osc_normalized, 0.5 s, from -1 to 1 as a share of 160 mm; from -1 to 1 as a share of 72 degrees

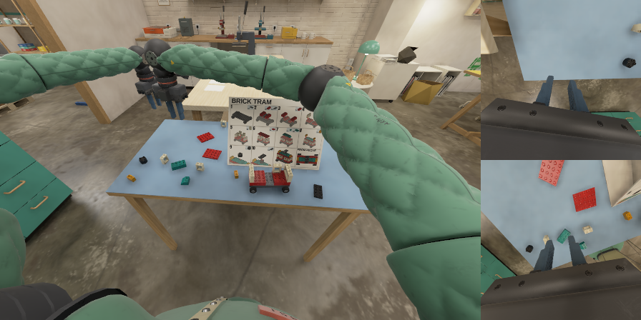R 712 332 220, 0 -1 -100, -21 -98 1, 29. L 889 529 174, 0 0 -100, -97 22 0, 29. Base. Head 6 43. Camera 146 16 541, 72 7 -69, 11 -99 0

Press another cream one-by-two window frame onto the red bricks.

[-0.258, 0.441, -0.550, 0.000, 0.000, 0.000, 0.47, 0.000, -0.585, 0.088, 0.000, 0.000, 0.000, 0.46, 0.000, 0.000, 0.000, 0.000, 0.000]
